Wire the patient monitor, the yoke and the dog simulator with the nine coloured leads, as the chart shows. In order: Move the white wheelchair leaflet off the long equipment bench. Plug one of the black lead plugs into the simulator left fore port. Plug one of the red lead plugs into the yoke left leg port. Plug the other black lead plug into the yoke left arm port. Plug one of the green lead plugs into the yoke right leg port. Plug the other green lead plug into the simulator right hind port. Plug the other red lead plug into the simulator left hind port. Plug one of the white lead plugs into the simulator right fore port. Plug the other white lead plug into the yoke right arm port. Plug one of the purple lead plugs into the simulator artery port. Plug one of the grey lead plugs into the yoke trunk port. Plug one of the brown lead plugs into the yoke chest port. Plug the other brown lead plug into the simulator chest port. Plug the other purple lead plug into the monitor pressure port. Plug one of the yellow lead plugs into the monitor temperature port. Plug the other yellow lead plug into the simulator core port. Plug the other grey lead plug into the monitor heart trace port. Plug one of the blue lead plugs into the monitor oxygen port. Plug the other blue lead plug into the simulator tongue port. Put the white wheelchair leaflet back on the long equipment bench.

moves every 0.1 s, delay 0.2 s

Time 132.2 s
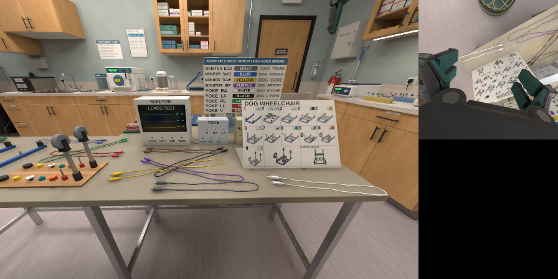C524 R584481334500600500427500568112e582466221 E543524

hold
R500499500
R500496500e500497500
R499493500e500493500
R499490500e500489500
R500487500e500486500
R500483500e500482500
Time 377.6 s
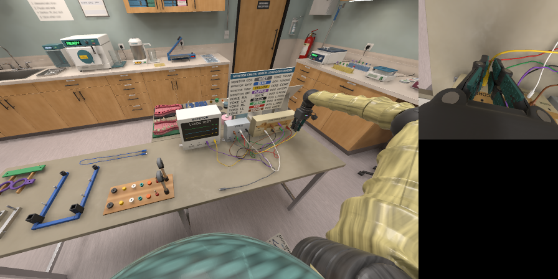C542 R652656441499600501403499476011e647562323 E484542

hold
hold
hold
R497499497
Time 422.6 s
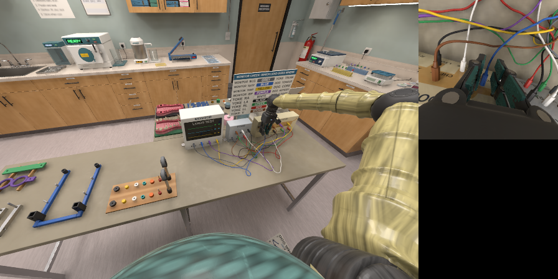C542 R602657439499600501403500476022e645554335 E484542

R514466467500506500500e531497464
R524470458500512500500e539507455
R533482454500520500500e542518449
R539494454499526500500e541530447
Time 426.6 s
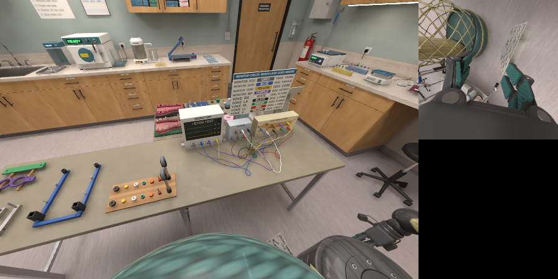C542 R664704281452586484582551527070e673584194 E484542

R499560500e506530525
R499560500e504532524
R499560500e502536525
R500560500e499539523
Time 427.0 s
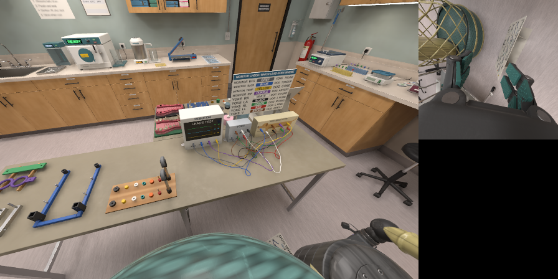C542 R664732281452586484582551527070e676599205 E484542

R500558500e497540522
R499556501e497536525
R499553500e498530530
R499549500e499524535
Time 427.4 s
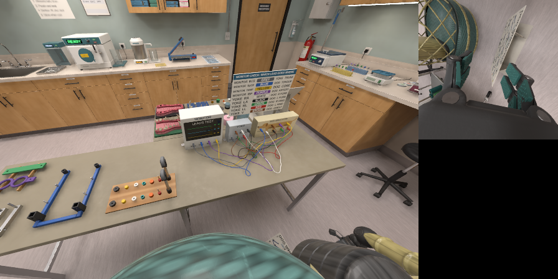C542 R663758282452586484582551527070e675615215 E484542

R499547500e498523537
R501545500
R501545500
R499545499
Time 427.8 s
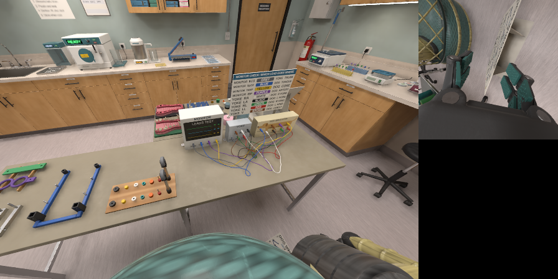C542 R663780281452586484582551527070e673628228 E484542

R498538500e479543504
R498527500e482534503
R499513499
hold
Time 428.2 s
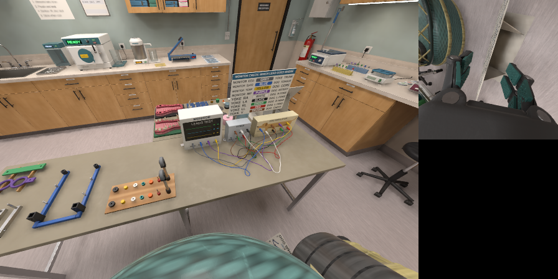C542 R662797281452586484582551527070e664644230 E484542

R499499500
hold
R499501500500500500475
R496505499
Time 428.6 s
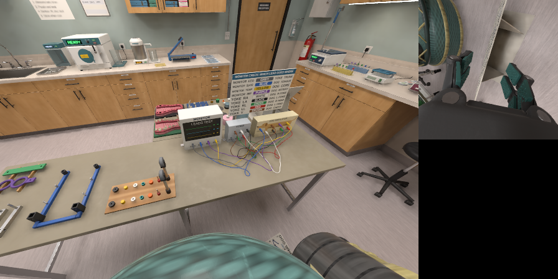C542 R662798281453587484582550527070e664645230 E484542

R493512498
R489519496
R487524495
R485527495e482526501
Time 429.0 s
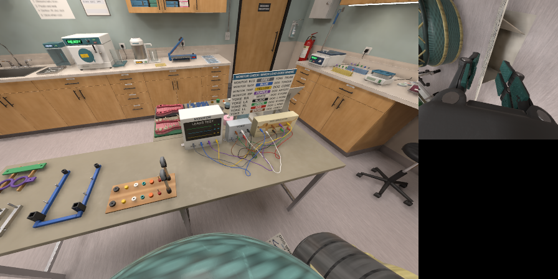C542 R661802281452586484582550527045e663650232 E484542

R484529495e481527500
R485527495e483523502
R486523496e485519503
R489517496e487515502
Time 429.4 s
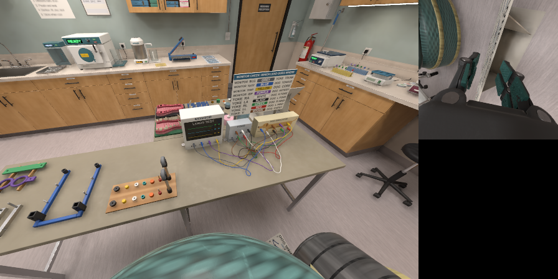C542 R655814279452586484582551527045e655661233 E484542

R492512497
R496506498
hold
hold
